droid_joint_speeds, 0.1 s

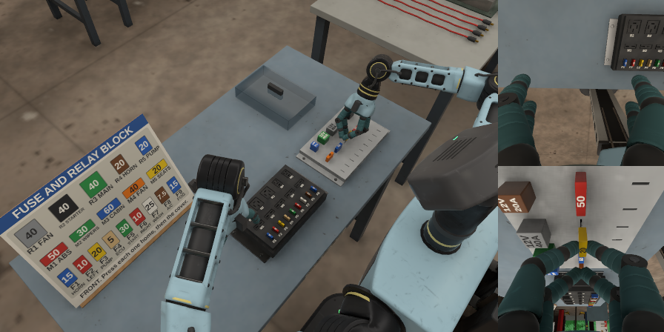R joints 53 88 -59 107 -66 76 14, 404 -341 68, 1 46 -89, -100 1 0, 3, tips 19 -7 131, 19 12 131, -19 5 130, -19 -5 130. L joints 121 57 -92 117 -64 103 -27, 379 201 254, 0 0 -100, 0 -100 0, 112, tips 19 66 131, 19 -66 131, -19 -66 131, -19 66 131. Torso joints 696. Base. Camera 96 441 1026, 39 -42 -82, -75 -66 -2

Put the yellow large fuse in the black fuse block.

[0.18, -0.18, 0.19, 0.30, -0.08, 0.17, 0.58, 1.00, 0.000, 0.000, 0.000, 0.000, 0.000, 0.000, 0.000, 0.000, 0.000, 0.000, 0.000, 0.000, 0.00, 0.00, 0.00, -0.01, 0.00, 0.00, -0.01, 0.00, 0.000, 0.000, 0.000, 0.000, 0.000, 0.000, 0.000, 0.000, 0.000, 0.000, 0.000, 0.000, 0.000, 0.000, 0.000, 0.00]
